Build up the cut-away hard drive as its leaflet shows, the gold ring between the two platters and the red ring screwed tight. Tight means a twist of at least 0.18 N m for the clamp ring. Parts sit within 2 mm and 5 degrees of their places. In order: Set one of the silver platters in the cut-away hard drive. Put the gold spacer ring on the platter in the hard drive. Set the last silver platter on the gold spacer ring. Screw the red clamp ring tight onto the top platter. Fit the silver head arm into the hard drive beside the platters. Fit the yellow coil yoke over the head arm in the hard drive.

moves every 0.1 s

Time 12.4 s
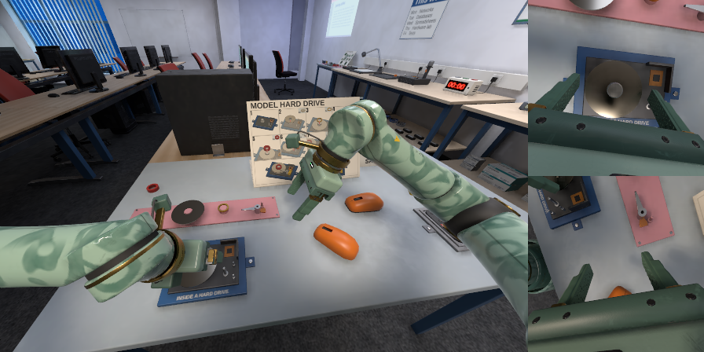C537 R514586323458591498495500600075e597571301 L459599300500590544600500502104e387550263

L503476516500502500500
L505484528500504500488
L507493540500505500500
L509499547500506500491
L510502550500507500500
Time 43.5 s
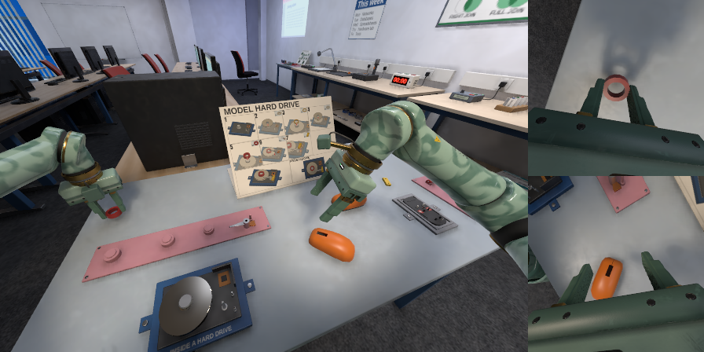C537 R530586322458591498495500600075e610568292 L386604336500600500580500560036e387549263

L504467496500499500500
L510469491500497500500
L522479482499494500500
L533489474499491500500
L541495468500489500500
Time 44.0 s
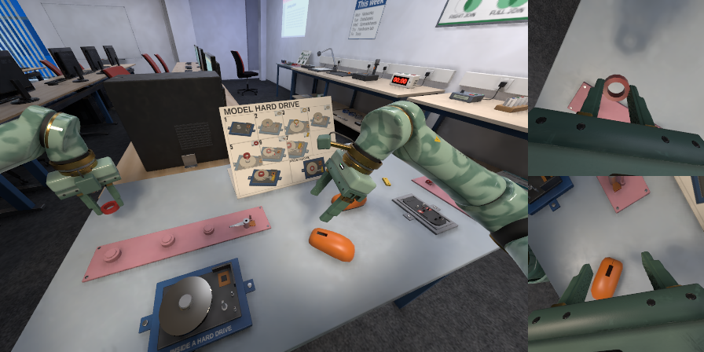C537 R530586322458591498495500600075e609568292 L397593328499600501573500568036e382543258

L544498465500489499500
L545500464499489499500
L545500464499488499500
L545500464499488499500
L545500464499488499500
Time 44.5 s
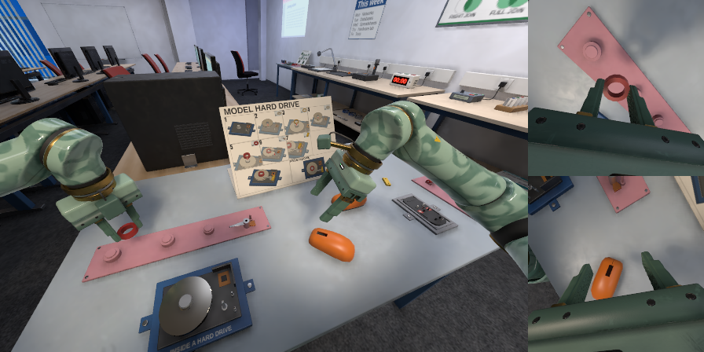C537 R530586322458591498495500600075e609568292 L421593309499600500557500582036e377546251

L546499465500488499500
L546500465500488499500
L545500464499488499500
L545500464499488499500
L546499465499488499500
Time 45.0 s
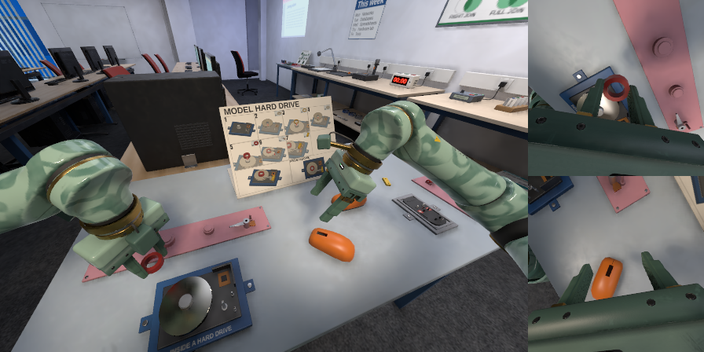C537 R530586322458591498495500600075e609568292 L445593290499600501537500593036e380550256

L545500466499489499500
L539503470499490499500
L531506476499492499500
L519508485500495499500
L509507493
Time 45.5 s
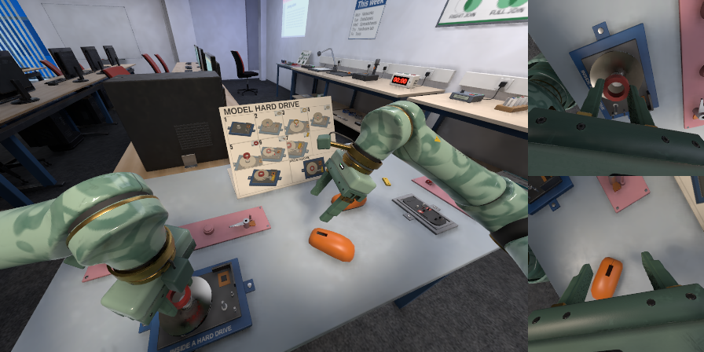C537 R530586322458591498495500600075e609568292 L460596278500600500524500597036e390556265

L503504497
hold
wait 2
L500500500
L500501500
L500502501
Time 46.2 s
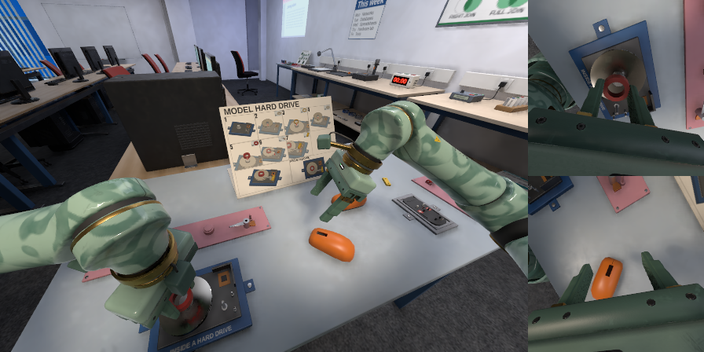C537 R530586322458591498495500600075e609568292 L461597278500600500524500597036e390557266

L500503501
L500504501
L501504501
L501505501
L500505500
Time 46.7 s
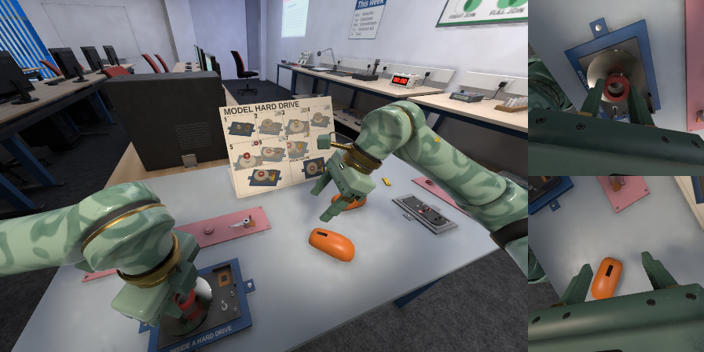C537 R530586322458591498495500600075e609568292 L461599279500600500524500597036e391558266

L500505499
L500505499
L500505500
L500504500
L500504499
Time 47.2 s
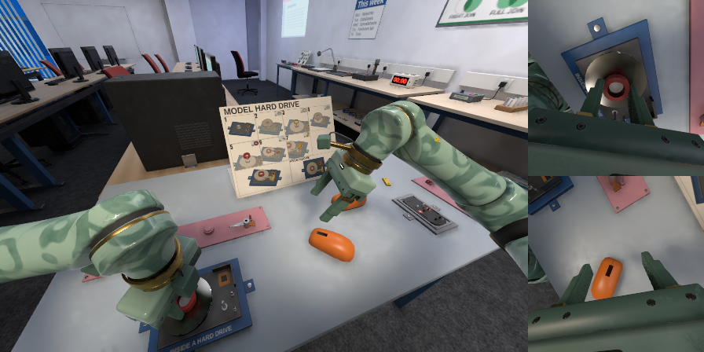C537 R530586322458591498495500600075e609568292 L461602279500600500524500597036e390560265

hold
L501501499
hold
hold
L501501499500522500504
L501501499500544500500e499490501
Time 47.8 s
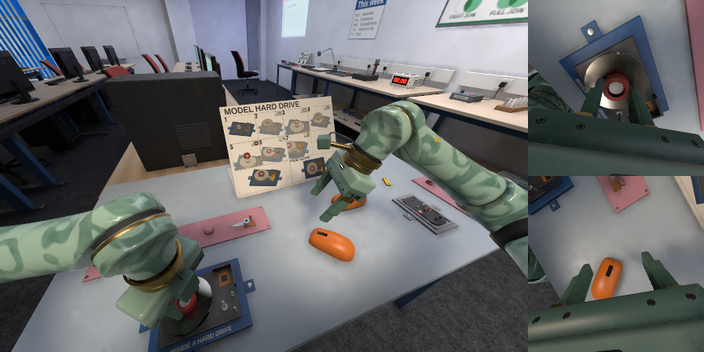C537 R530586322458591498495500600075e610568292 L461603279500600500544500590036e390559265

L501501499500553500500
L501501499500554500500
L501501500500555500500
L501501500500555500500
L502501500501554500500
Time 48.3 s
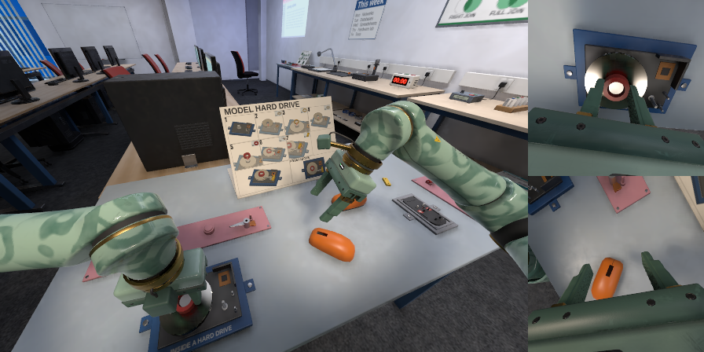C537 R530586322459591498495500600075e610568292 L460603279500600500599500512035e389551266

L502501500501554499500
L502501500500555499500
L502501500500555499500
L503501500500554499500
L503501500500554499500
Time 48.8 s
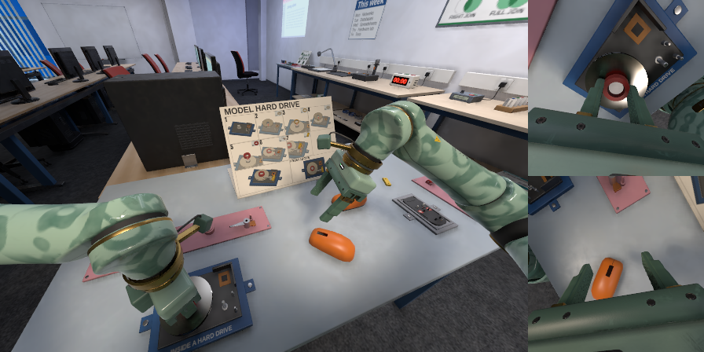C537 R530586322459591498495500600075e610568292 L460603279499600500564500423035e390542265

L503501499500555499500
L503501499500555499500
L504501499500555499500
L504501499500555499500
L504501498500554499500
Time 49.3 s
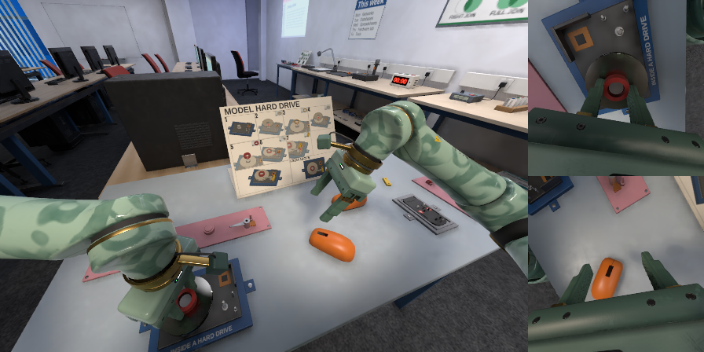C537 R530586322459591498495500600075e610568292 L460603279499600500469500405035e391535265

L504501498500554499500
L504501498500555499500
L504501498500555499500
L503501497500554499500
L503501497500554499500
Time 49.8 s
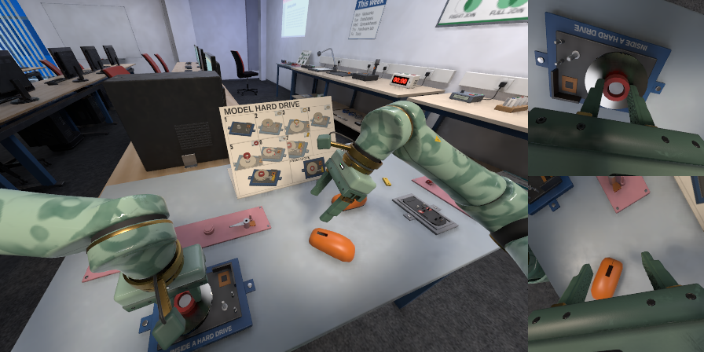C537 R530586322459591498495500600075e610568292 L460603279499600501403500474035e392529265

L503501497499555499500
L503501497499551499500
L503501497500532499500
L502501497500512499500
hold
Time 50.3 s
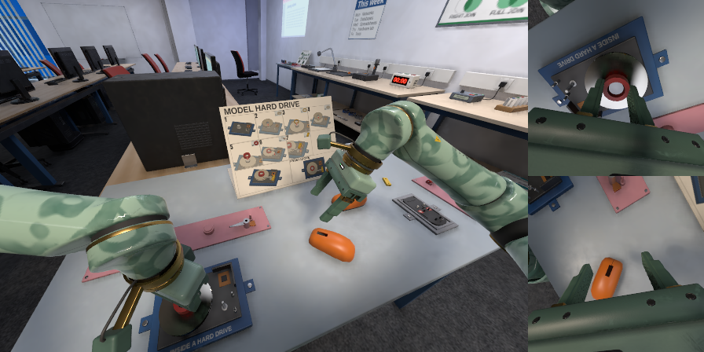C537 R530586322459591498495500600075e610568292 L460603279500600501405499532035e393525264

L502501497499501500500
hold
hold
L501499499500500500500
hold
hold
hold
L500499499
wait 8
L500499499500500500512
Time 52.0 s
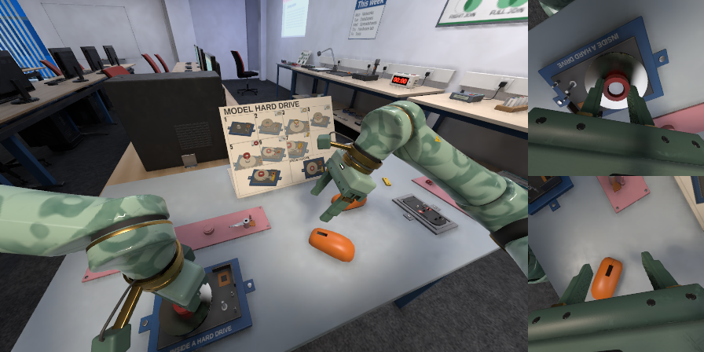C537 R530586322458591498495500600075e609568292 L460603279500600501405499532035e393525264

hold
hold
L500500500
L500500499499490500500
L501501498499469500500
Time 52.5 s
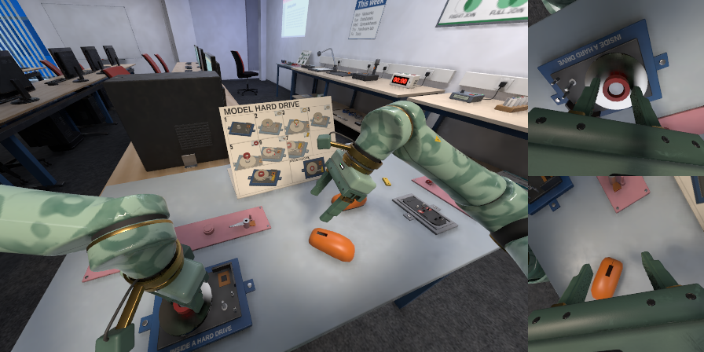C537 R530586322458591498495500600075e609568292 L460603279500600500402500521047e393525265

L502501498500453500500
L501501499500448500500
L500500499500448500500
L500499500500448500500
L500499500500448500500
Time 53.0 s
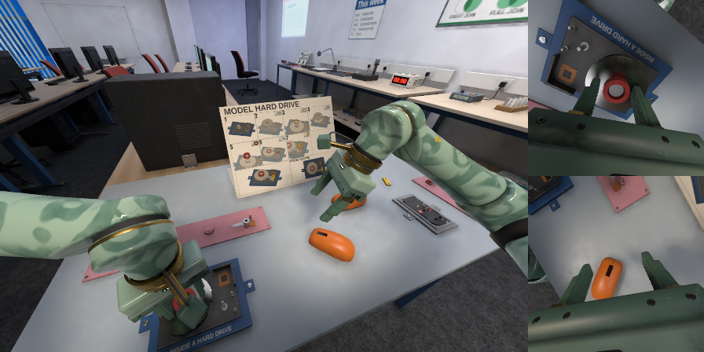C537 R530586322458591498495500600075e609568292 L461603279500600500427500432047e392531265

L500500499500447500500
L500500499500447500500
L500500500500448500500
L500500500500448500500
L500500500500447500500
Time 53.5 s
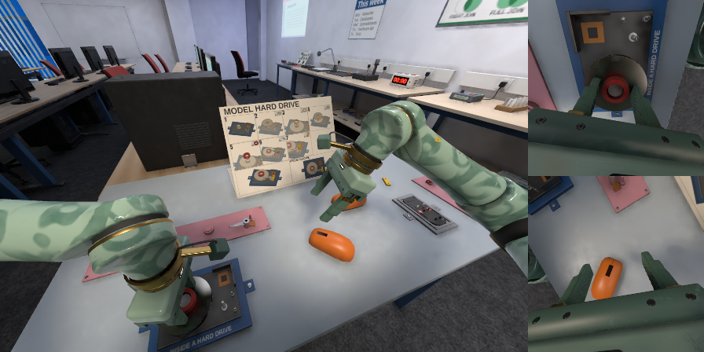C537 R530586322458591498495500600075e609568292 L461603279500600500516500401047e390537265

L500499499500447500500
L500499499500448501500
L500500499500448501500
L501500500500448500500
L500500500500447500500
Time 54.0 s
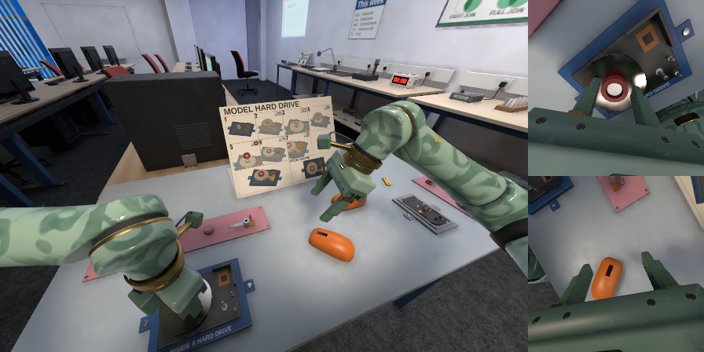C537 R530586322458591498495500600075e609568292 L461603279500600500591500459047e389545265

L500500500500447500500
L500500499500448500500
L500500499500448500500
L500500499500448501500
L500500500500447501500
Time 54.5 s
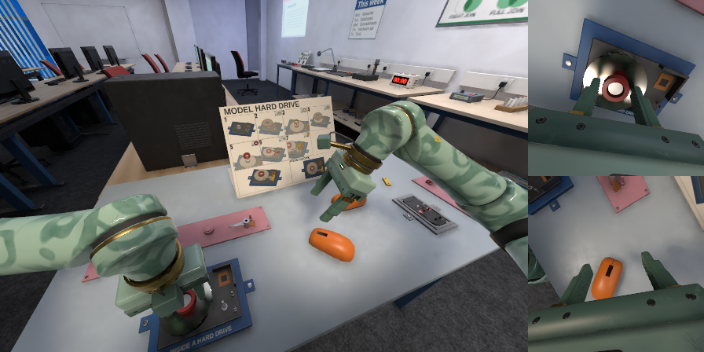C537 R530586322458591498495500600075e609568292 L461603279500600500585500553047e389553265

L500499500500447500500
L500499500500448500500
L500500499500448500500
L500500499500448500500
L500500499500448500500
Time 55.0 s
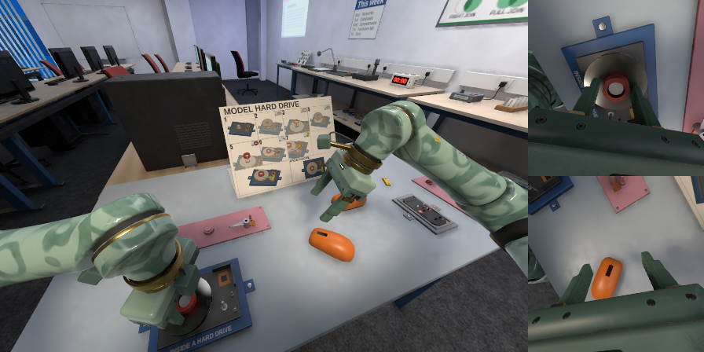C537 R530586322458591498495500600075e609568292 L460603279500600500503500600047e390561265

L500500499500448500500
L500500500500457500500
L500500500500478500500
L500499500500494500500
L500499499
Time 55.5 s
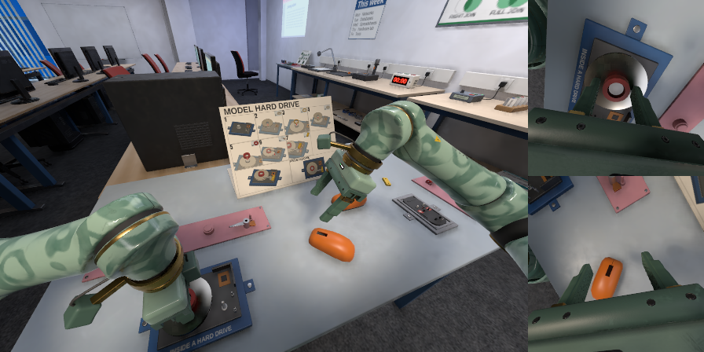C537 R530586322458591498495500600075e609568292 L460603279500600500455500590047e392566264

L500500499500501500483
L500500499
hold
hold
L500499499500500500494
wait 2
L500500499500522500500
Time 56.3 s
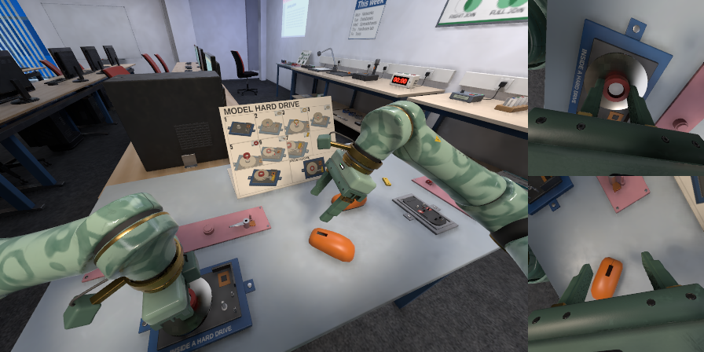C537 R530586322458591498495500600075e609568292 L460603279500600500459500591035e392566264

L500500499500543500500
L500500499500552500500
L500500499500553500500
L500500499500552501500
L500500499500552501500
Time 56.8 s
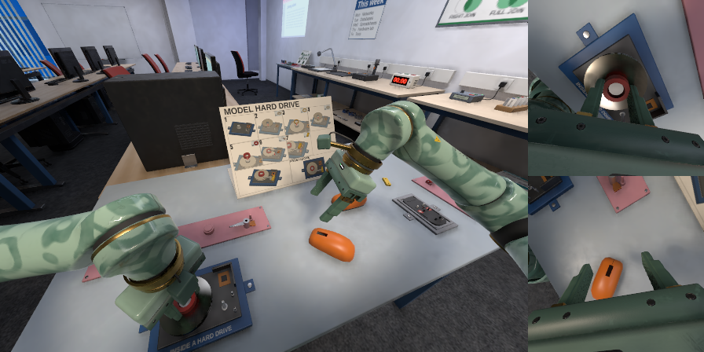C537 R530586322458591498495500600075e610568292 L461603279500600500552500586035e390558265

L500500500500553500500
L501500500500553500500
L501500500501552500500
L501500500501552500500
L501500500501553500500
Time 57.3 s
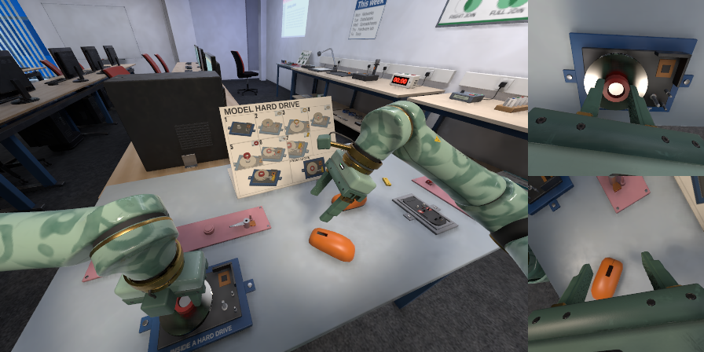C537 R530586322459591498495500600075e610568292 L460603279500600500600500505035e389549265

L501500500501553500500
L501500500501553500500
L502500500500553499500
L502500500500552499500
L502500500500552499500
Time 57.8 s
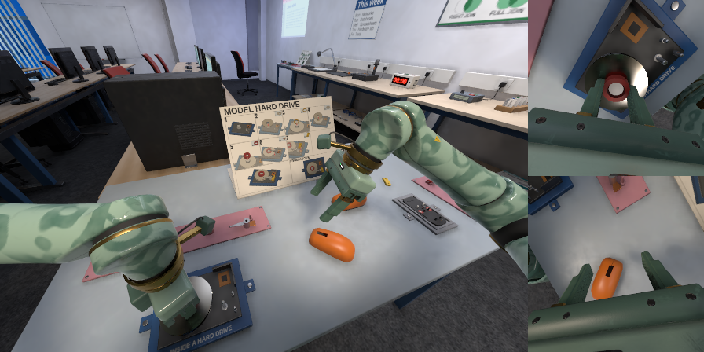C537 R530586322459591498495500600075e610568292 L460603279499600500560500420035e390541265

L502500499500553499500
L502500499500553499500
L502500499500553499500
L503500499500553499500
L503500499500553499500
